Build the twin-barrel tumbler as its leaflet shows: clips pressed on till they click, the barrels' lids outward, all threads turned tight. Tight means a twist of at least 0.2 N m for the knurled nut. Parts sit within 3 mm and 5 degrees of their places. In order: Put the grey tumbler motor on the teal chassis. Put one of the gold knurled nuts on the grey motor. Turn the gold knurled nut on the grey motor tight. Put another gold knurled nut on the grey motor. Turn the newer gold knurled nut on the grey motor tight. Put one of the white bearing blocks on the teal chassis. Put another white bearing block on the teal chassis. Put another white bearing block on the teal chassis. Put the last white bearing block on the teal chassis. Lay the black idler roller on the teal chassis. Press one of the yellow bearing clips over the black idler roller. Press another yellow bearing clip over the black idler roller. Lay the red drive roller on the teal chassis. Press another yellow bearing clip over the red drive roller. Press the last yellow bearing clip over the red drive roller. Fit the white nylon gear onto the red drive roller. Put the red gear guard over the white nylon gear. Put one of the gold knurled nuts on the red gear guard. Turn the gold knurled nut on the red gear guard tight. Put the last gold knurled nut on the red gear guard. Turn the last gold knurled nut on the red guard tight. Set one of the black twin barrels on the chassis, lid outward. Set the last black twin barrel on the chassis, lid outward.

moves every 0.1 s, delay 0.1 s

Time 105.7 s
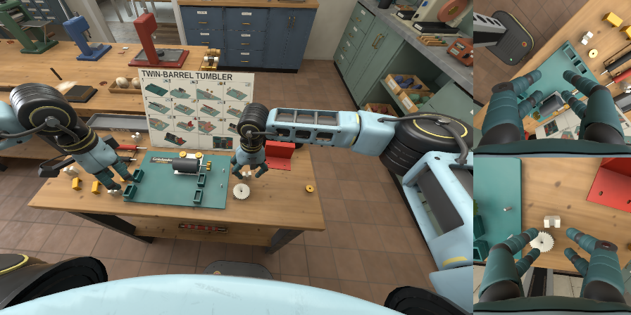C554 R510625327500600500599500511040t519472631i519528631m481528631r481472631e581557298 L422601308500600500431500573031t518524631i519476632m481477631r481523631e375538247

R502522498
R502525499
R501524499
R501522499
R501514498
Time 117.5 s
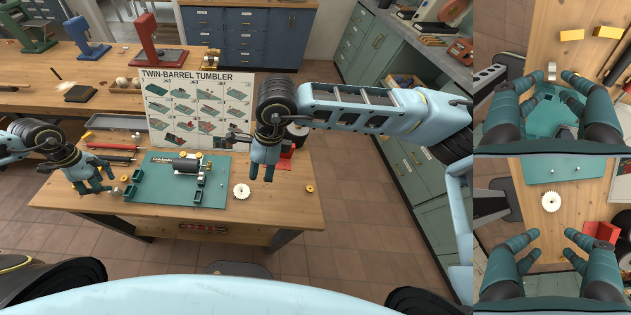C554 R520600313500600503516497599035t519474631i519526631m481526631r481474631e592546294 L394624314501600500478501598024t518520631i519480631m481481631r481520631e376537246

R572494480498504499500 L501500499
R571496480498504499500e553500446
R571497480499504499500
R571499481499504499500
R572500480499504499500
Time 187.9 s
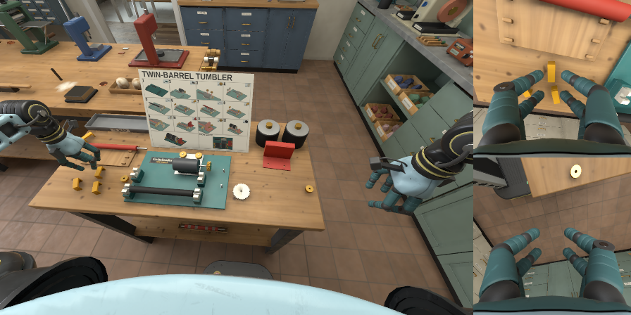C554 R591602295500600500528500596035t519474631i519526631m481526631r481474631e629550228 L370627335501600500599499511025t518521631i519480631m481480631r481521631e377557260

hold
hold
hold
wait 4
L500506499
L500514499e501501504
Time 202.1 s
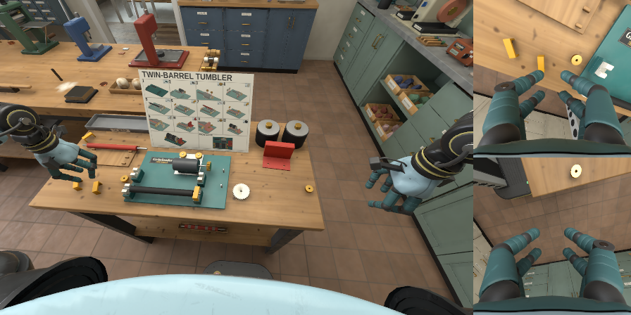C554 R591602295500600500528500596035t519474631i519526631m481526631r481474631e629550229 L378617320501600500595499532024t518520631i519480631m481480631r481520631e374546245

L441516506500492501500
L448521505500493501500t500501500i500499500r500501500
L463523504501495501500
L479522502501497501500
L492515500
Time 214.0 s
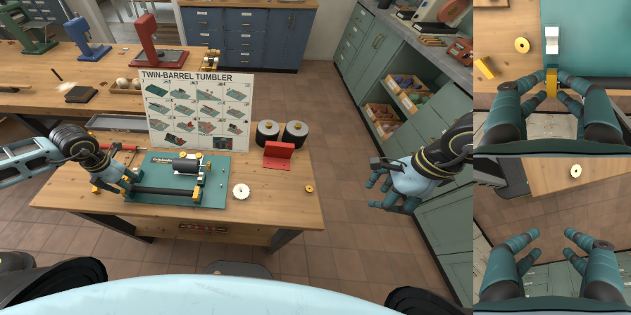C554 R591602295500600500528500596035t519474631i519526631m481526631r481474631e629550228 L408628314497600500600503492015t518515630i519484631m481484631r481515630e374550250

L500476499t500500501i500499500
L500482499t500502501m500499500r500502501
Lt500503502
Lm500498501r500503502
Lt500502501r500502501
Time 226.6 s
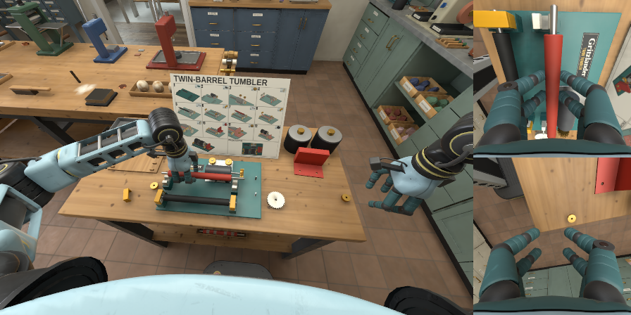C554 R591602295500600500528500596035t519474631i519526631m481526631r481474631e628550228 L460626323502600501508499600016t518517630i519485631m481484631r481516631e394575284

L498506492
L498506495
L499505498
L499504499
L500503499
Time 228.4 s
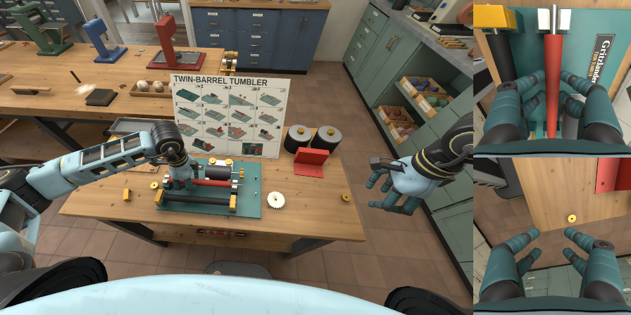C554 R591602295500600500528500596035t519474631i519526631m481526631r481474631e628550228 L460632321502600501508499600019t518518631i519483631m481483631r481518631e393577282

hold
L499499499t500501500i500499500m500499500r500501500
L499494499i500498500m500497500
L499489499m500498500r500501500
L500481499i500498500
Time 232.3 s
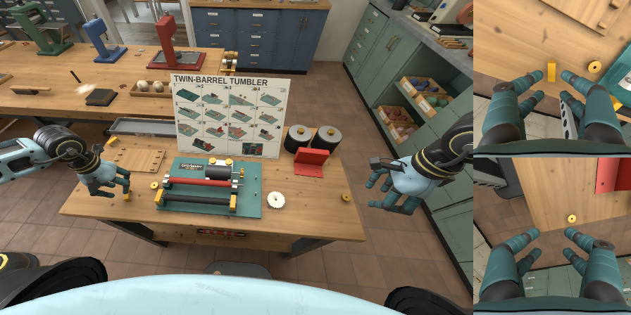C554 R591602295500600500528500596035t519474631i519526631m481526631r481474631e629550229 L405628311500600500595500531025t518520631i519479631m481479631r481521631e374546246

L499526500
L500525499
L500522499
L500514499
hold
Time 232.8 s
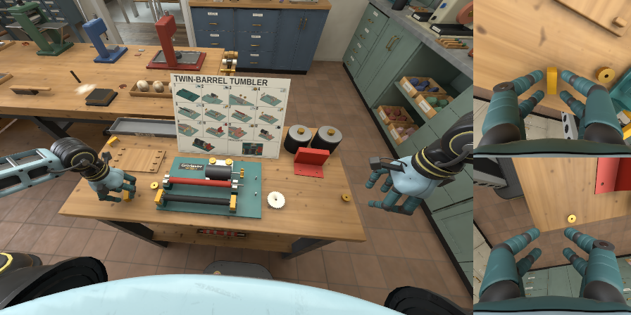C554 R591602295500600500528500596035t519474631i519526631m481526631r481474631e629550228 L404638312500600500595500530025t518520631i519479631m481479631r481521631e374549249

hold
hold
Lt500494500i500504500m500506500r500495500
hold
Lt500494500i500504500
Lt500494500i500504500m500506500r500495500
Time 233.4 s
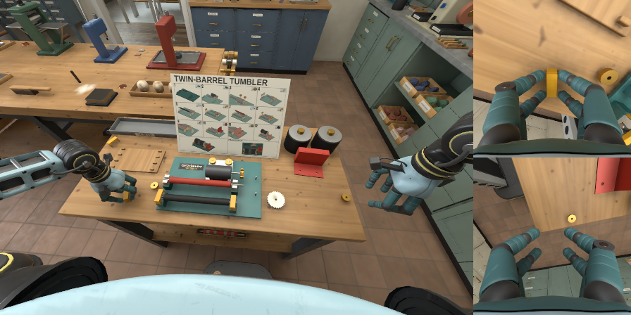C554 R591602295500600500528500596035t519474631i519526631m481526631r481474631e629550229 L404639312500600501595500530017t518515631i519482631m481484631r481517631e374550250

Lt500494500i500504500m500506500r500495500
Lt500499499i500499500m500501499r500498500
Lt500488494i500518492m500518491r500483492
Lt500477487i500534480m500534479r500467480
L500499499t500470481i500543468m500543467r500458468
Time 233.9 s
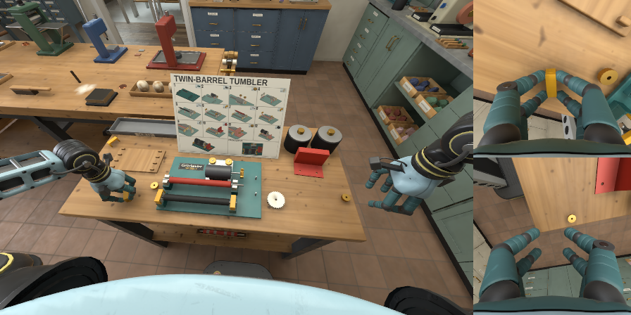C554 R591602295500600500528500596035t519474631i519526631m481526631r481474631e629550229 L404639312500600501595500530011t518511631i519484631m481487631r481514631e374550250

L500492499t500471481i500542469
L500484499t500472482r500460470
L500472499
L500465498
L500465499
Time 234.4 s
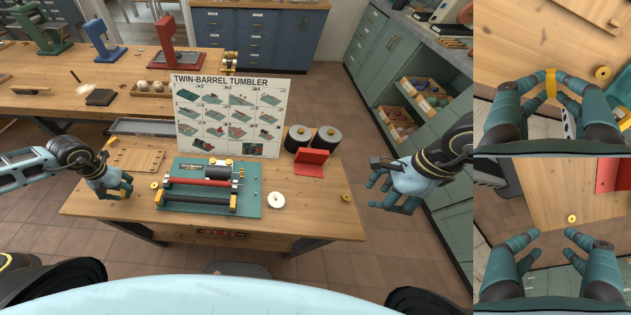C554 R591602295500600500528500596035t519474631i519526631m481526631r481474631e629550228 L404633312500600501595500530009t518510630i519485630m481487631r481513630e374548248

L500472499
L500482499499500500500
hold
hold
hold
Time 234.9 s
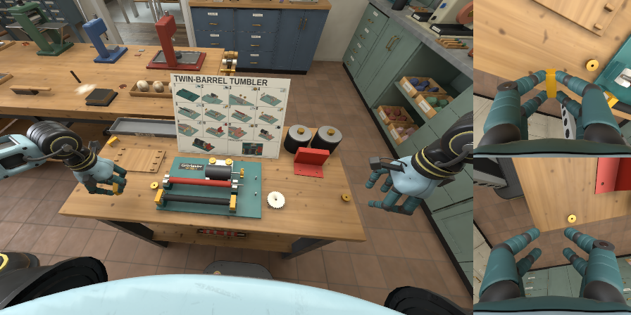C554 R591602295500600500528500596035t519474631i519526631m481526631r481474631e629550229 L404624312500600500595500530009t518510630i519485630m481487631r481513630e374545245

hold
L506494499500501500500
L514488499500503500500
L529479500500505500500
L542474501500507500500
L554475501500508500500
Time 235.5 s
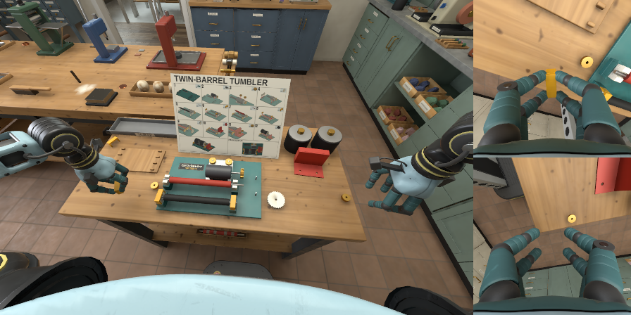C554 R591602295500600500528500596035t519474631i519526631m481526631r481474631e629550229 L408621312500600500596500528009t518510630i519485630m481487631r481512630e374545246

L562480500500509500500
L567488501500509500500e511535547
L570494501499509500500
L570498501499508500500
L571500500499508500500
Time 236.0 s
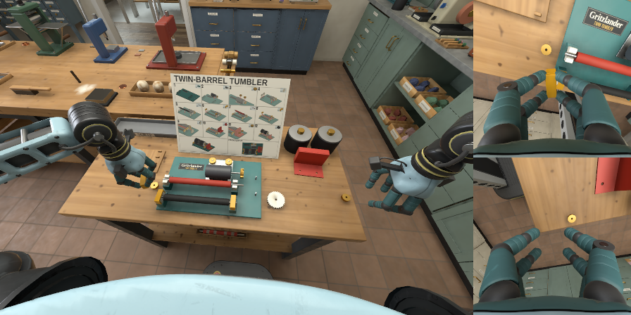C554 R591602295500600500528500596035t519474631i519526631m481526631r481474631e629550229 L434613313499600500599501516009t518510630i519485630m481487631r481512630e377557262

L571500500500508500500t500473484m500542467
L571500500500509500500
L570499500500509500500
L570499500500510500500e555510549
L570500500500510499500e556496546
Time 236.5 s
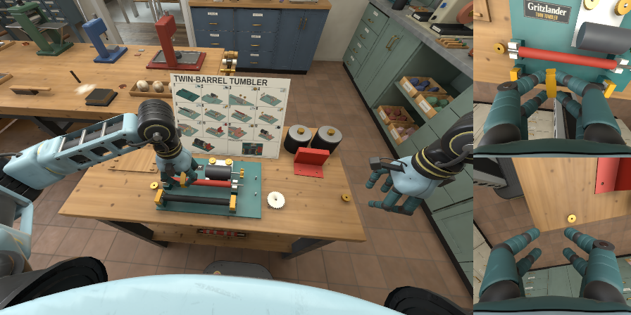C554 R591602295500600500528500596035t519474631i519526631m481526631r481474631e628550228 L463613313498600499600502503009t518510630i519485630m481487631r481512630e394572286

L569502500500509499500e557490541
L566507500500509499500
L560511500501508499500
L544516500501506499500
L526517500501504499500
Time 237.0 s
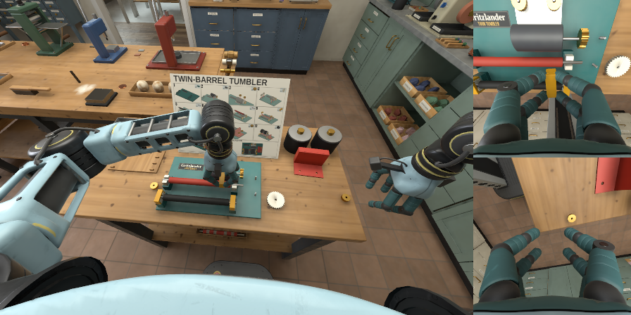C554 R591602295500600500528500596035t519474631i519526631m481526631r481474631e628550228 L492615314497600498599503490009t518510630i519485630m481487631r481512630e419571303

L510513500
L502507499
hold
hold
L499500499500500499500
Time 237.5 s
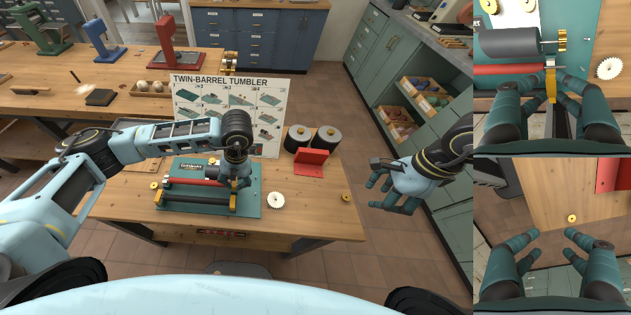C554 R591602295500600500528500596035t519474631i519526631m481526631r481474631e628550228 L499620314498600499599502486009t518510630i519485630m481487631r481512630e425573304

hold
hold
hold
hold
hold
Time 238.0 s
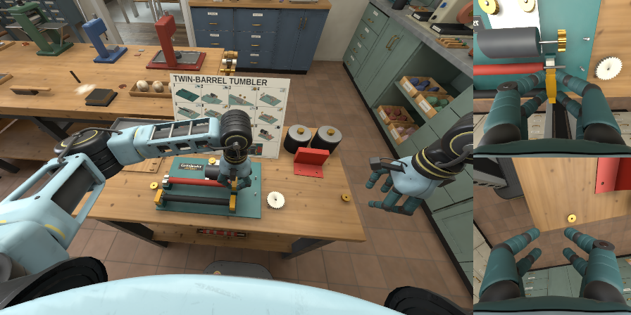C554 R591602295500600500528500596035t519474631i519526631m481526631r481474631e628550228 L499620314498600499599501486009t518510630i519485630m481487631r481512630e424573304

L499502503
L498504506500500501500
L498506508
L498506508
L499506505
L499505502
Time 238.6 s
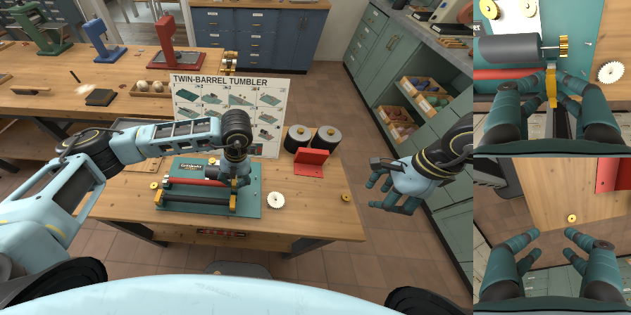C554 R591602295500600500528500596035t519474631i519526631m481526631r481474631e628550228 L499622317497600499599503486009t518510630i519485630m481487631r481512630e425573304

L499505500
L499504500
L499504499
L499503499
L499504499
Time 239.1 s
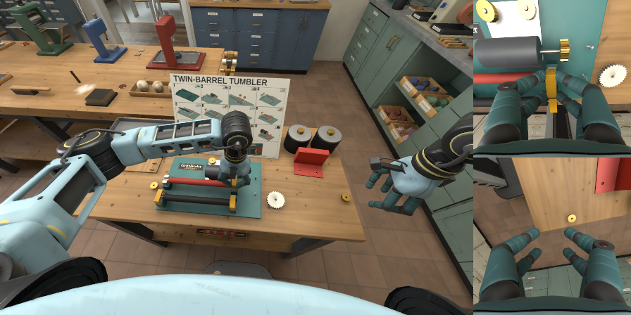C554 R591602295500600500528500596035t519474631i519526631m481526631r481474631e628550228 L499624317497600499599502486009t518510630i519485630m481487631r481512630e425574304

L499504499
L499506499t500474485m500542466r500460469
L499506499
L499505499
hold
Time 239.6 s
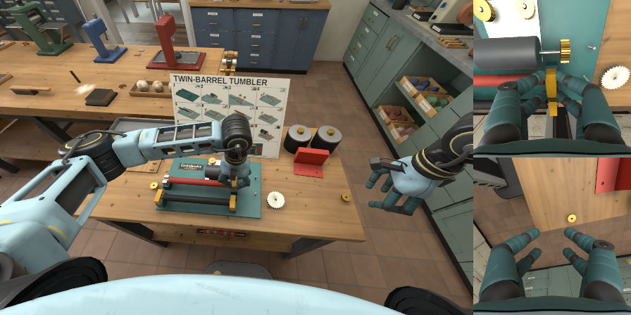C554 R591602295500600500528500596035t519474631i519526631m481526631r481474631e628550228 L499626317497600499599503486009t518510630i519485630m481487631r481512630e425575304

hold
hold
L499503499
L499506499
L499509499
L499510499
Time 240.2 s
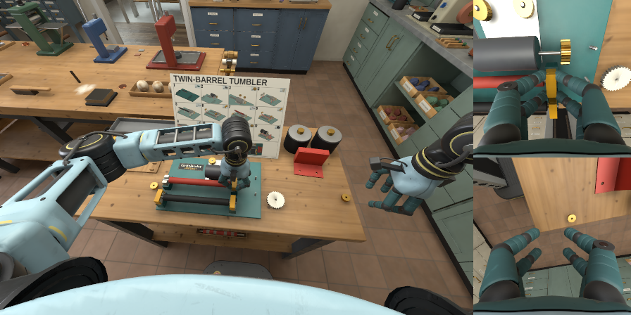C554 R591602295500600500528500596035t519474631i519526631m481526631r481474631e628550228 L499628317497600499599502486009t518510630i519485630m481487631r481512630e425575303

L499510499
L499511499
L499511499
Lt500472482i500541470m500541468
L499510500
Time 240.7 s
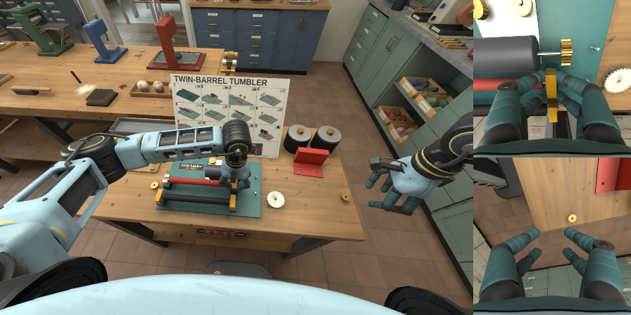C554 R591602295500600500528500596035t519474631i519526631m481526631r481474631e628550229 L499630318498600500599502486009t518510630i519485630m481487631r481512630e425576304

L499509500
L498505500
L498501500
L498498500
L499496500
hold
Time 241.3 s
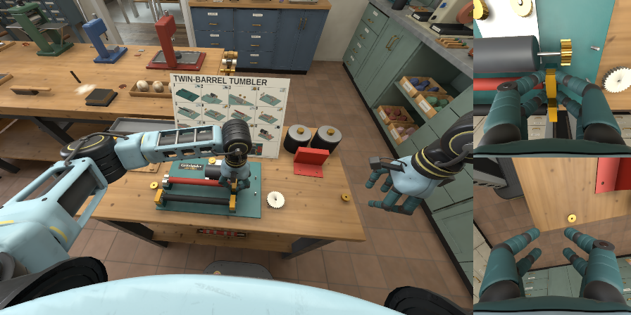C554 R591602295500600500528500596035t519474631i519526631m481526631r481474631e628550229 L499629317497600499599503486009t518510630i519485630m481487631r481512630e425576303

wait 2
L499498499
L499499500t500478488i500533480m500534478r500468480
Lt500492497i500513495m500513495r500488495
Lt500501500i500499500m500499500r500501500
Lt500503500i500497500m500497500r500503500
hold
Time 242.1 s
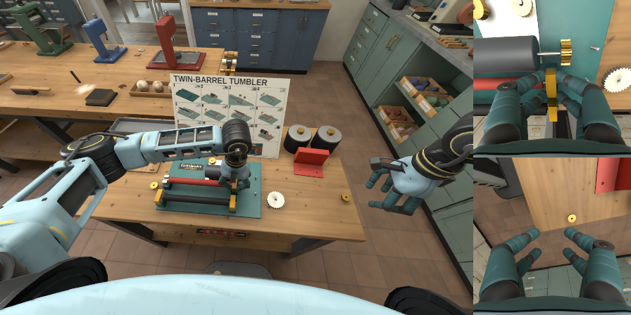C554 R591602295500600500528500596035t519474631i519526631m481526631r481474631e628550228 L499629317497600499599502486011t518511630i519484630m481486631r481514630e425576303

hold
L499499500
L498492500r500499500
L499483500
L499476499i500499500
L499476498t500501500i500501500
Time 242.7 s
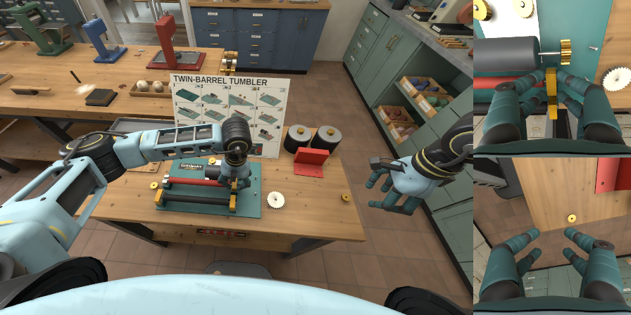C554 R591602295500600500528500596035t519474631i519526631m481526631r481474631e628550228 L499627317497600499599502486015t518514630i519482630m481484631r481515630e425575303

L499482498t500503500m500499500r500501500
Lt500503501r500502501
Li500500501
Lt500502501r500502501
hold
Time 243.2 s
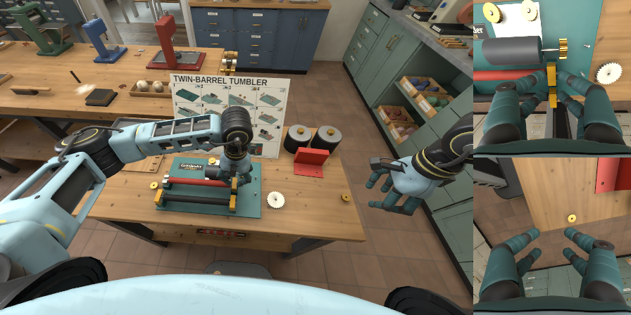C554 R591602295500600500528500596035t519474631i519526631m481526631r481474631e628550228 L499620317497600499599502486018t518517631i519482631m481483631r481516631e425572304

Lr500501500
L499496499
L499489499
L499482499
L499479499
L499482499e501487504
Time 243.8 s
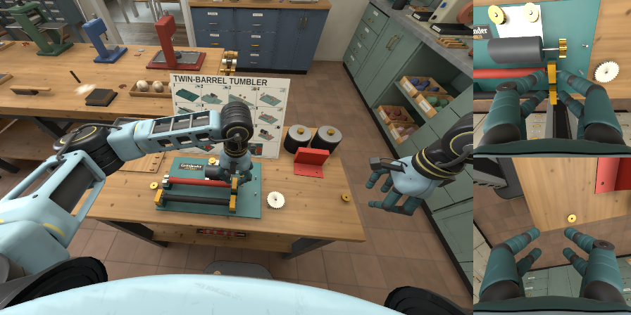C554 R591602295500600500528500596035t519474631i519526631m481526631r481474631e628550228 L499617317497600499599502486019t518518631i519482631m481483631r481517631e425571305

L499488499
hold
hold
hold
hold
B501504500
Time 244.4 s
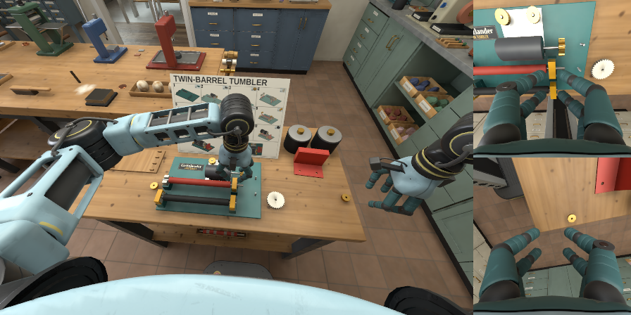C554 R591602295500600500528500596035t519474631i519526631m481526631r481474631e628550228 L499613317497600499599502486019t518518631i519482631m481483631r481517631e425568306

B505515499
B511531498
B515544498
B517550498
B516548498
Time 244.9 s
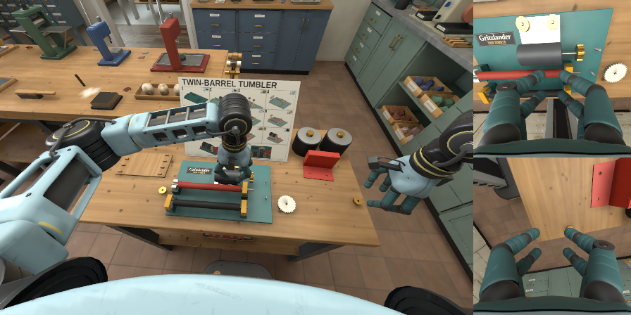C554 R589602295500600500528500596035t519474631i519526631m481526631r481474631e629550229 L498613318497600499599503486019t518518631i519482631m481483631r481517631e425568305

B513539498
B508524499
hold
hold
hold
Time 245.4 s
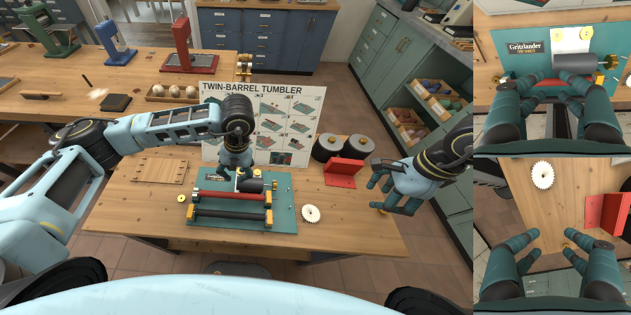C554 R591602294500600500528500596035t519474631i519526631m481526631r481474631e630550227 L500613317498600499599502486019t518518631i519482631m481483631r481517631e427568305

hold
hold
hold
hold
hold
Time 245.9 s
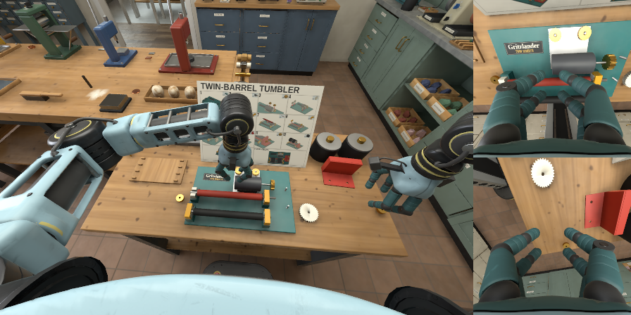C554 R591602295500600500528500596035t519474631i519526631m481526631r481474631e629550228 L499613317498600499599502486019t518518631i519482631m481483631r481517631e426568305

L493497501500501500500
L482495506500502500500m500499500r500501500
L466492513500504499500
L453491518500506499500t500501500i500499500
L443491521500507500500
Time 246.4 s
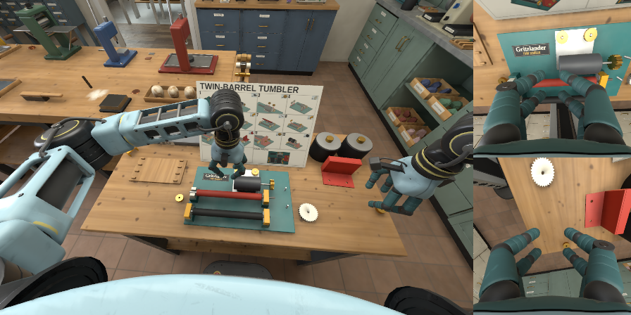C554 R590602295500600500528500596035t519474631i519526631m481526631r481474631e628550228 L492611320498600499599502483019t518518631i519482631m481482631r481518631e421567305

L437493524500507500500
L435496525500506500500
L434498525500505500500m500499500r500501500
L434499525500505500500
L433500525500506500500
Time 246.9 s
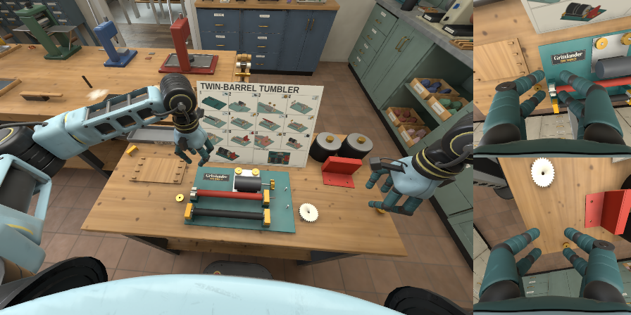C554 R591602295500600500528500596035t519474631i519526631m481526631r481474631e628550228 L466609330499600499597501474021t518518631i519481631m481482631r481519631e402564296

L434500526501506500500
L434499526501506500500t500501500i500499500
L434499525501506501500
L434499525501506501500m500499500r500501500
L434500525501506501500
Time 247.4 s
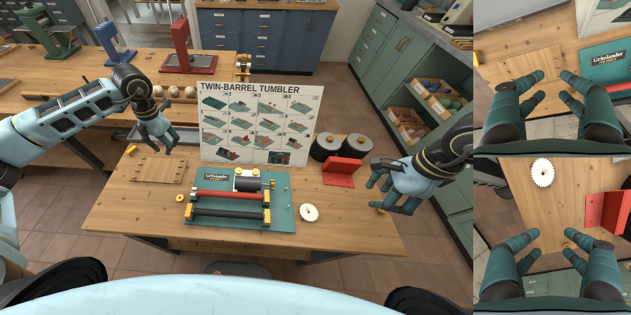C554 R591602295500600500528500596035t519474631i519526631m481526631r481474631e628550228 L439609342500600499594500466023t518519631i519481631m481481631r481519631e390561285

L434500526500506500500
L434501525500506500500
L435503525501506500500t500501500i500499500
L437512524501506500500
L441522523501506501500
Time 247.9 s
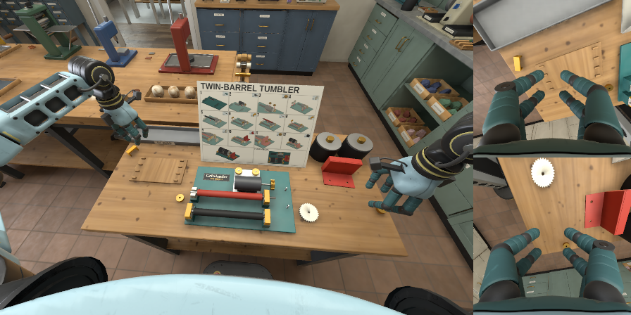C554 R591602295500600500528500596035t519474631i519526631m481526631r481474631e629550228 L411610353501600499591499458024t518520631i519480631m481480631r481520631e386559280

L448533520501506501500
L456539517501505501500
L470537511
L483530506501502501500
L494518502
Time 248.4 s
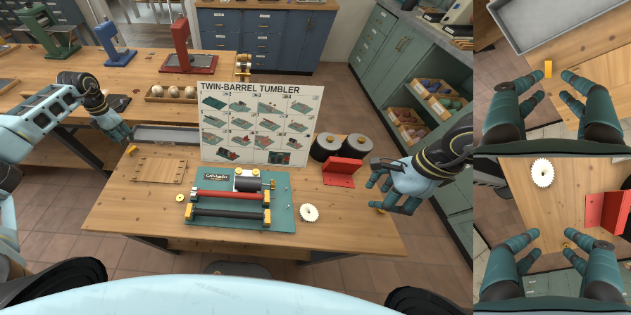C554 R591602295500600500528500596035t519474631i519526631m481526631r481474631e629550228 L392624360501600499587499452025t518520631i519480631m481480631r481520631e389562284

hold
hold
hold
L500500499
hold
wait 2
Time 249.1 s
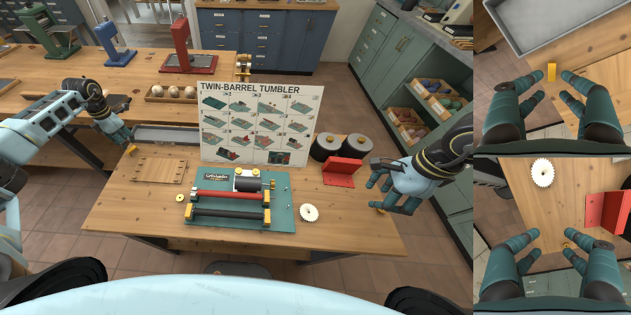C554 R591602295500600500528500596035t519474631i519526631m481526631r481474631e629550228 L391627361500600500587500451025t518520631i519480631m481480631r481520631e390564284

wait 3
L501499499
hold
hold
L501507500
L501514501
L501522501
L501525501
L501525500
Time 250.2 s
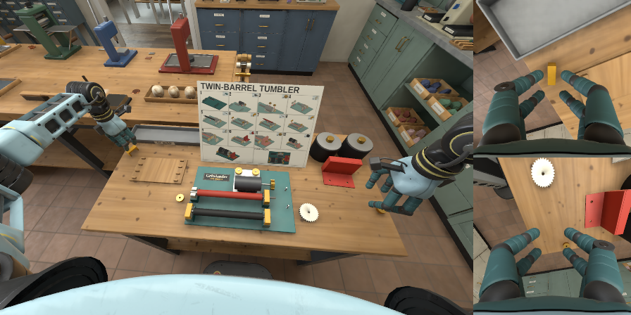C554 R591602295500600500528500596035t519474631i519526631m481526631r481474631e629550228 L391631361500600500587500451025t518520631i519480631m481480631r481520631e391565285

L500521499
L500513498
hold
hold
L500500499
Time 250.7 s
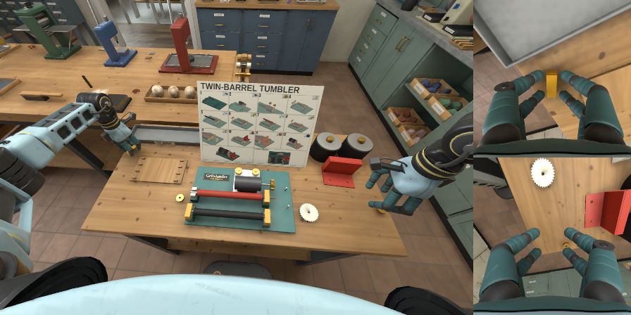C554 R591602295500600500528500596035t519474631i519526631m481526631r481474631e629550228 L391639361500600500587500451025t518520631i519480631m481480631r481520631e393568286

hold
Lt500495500i500506500m500505500r500495500
hold
Lt500495500i500506500m500505500r500495500
Lt500495500i500506500m500505500r500495500
Lt500495500i500506500m500505500r500495500
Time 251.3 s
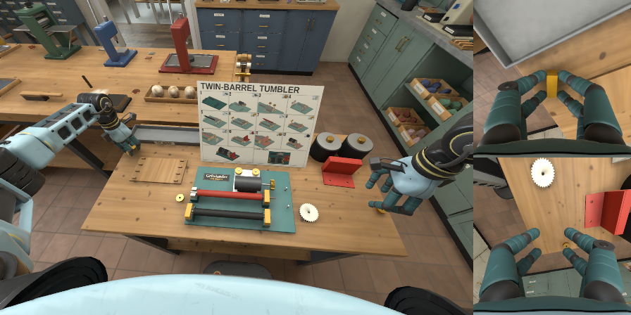C554 R591602295500600500528500596035t519474631i519526631m481526631r481474631e629550228 L391639361500600500587500451015t518516631i519485631m481484631r481516631e393568286

Lt500494498i500509497m500508497r500492497
Lt500483491i500526485m500525486r500474486
Lt500473483i500540471m500539472r500461472
L500495499t500471481i500543466m500542468r500458468
L500488499
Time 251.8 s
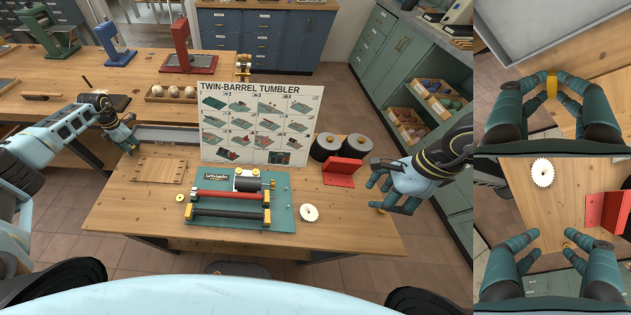C554 R591602295500600500528500596035t519474631i519526631m481526631r481474631e629550228 L391639361500600500587500451009t518512630i519487631m481487631r481513631e393568286

L500478499t500472483
L500468499
L501464499
L500467499
L501476498
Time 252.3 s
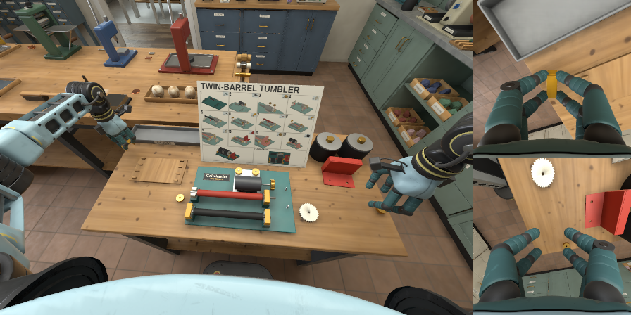C554 R591602295500600500528500596035t519474631i519526631m481526631r481474631e629550228 L391628361500600500587500451009t518512630i519487631m481487631r481512631e391565285

hold
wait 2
L500499499
hold
L501498499
L504494496500499500500
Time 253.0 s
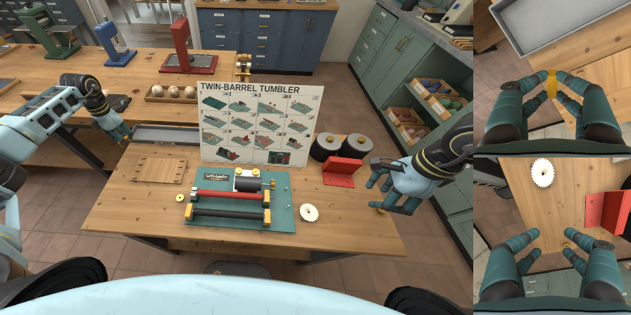C554 R591602295500600500528500596035t519474631i519526631m481526631r481474631e629550228 L391624361500600500587500451009t518512630i519487631m481487631r481512631e390563285

L510488492500498500500
L520479484500496500500
L531473478500494500500
L541474470500492500500
L549480465500491500500
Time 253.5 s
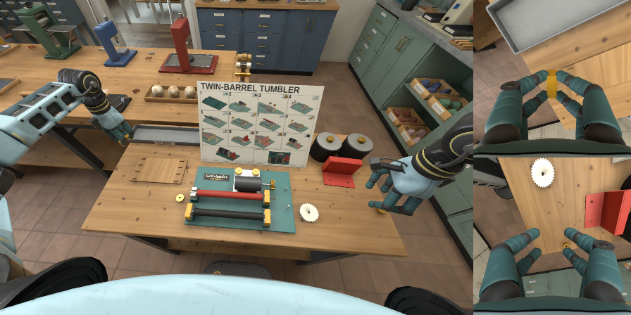C554 R591602295500600500528500596035t519474631i519526631m481526631r481474631e629550228 L397618357500600500589500454009t518512630i519487631m481487631r481512631e387561281

L554488462499491500500
L556494461499491500500t500473484i500542466m500541468e493494490
L556498460499491500500e496497494
L556499460499491499500
L556500459499491499500
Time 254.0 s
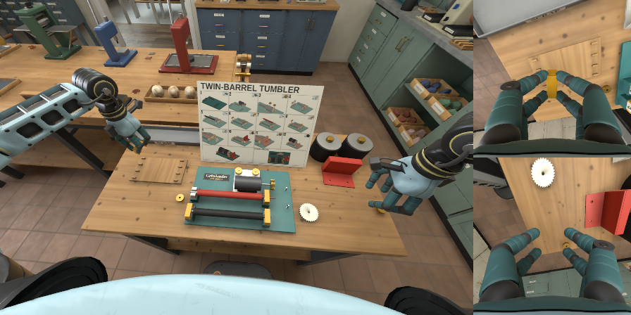C554 R591602295500600500528500596035t519474631i519526631m481526631r481474631e629550228 L419613343498600501594502466009t518512630i519487631m481487631r481512631e383558275

L556500460499491499500
L556500460499491500500
L556500460499490500500
L557501460499490500500
L556503460499490499500
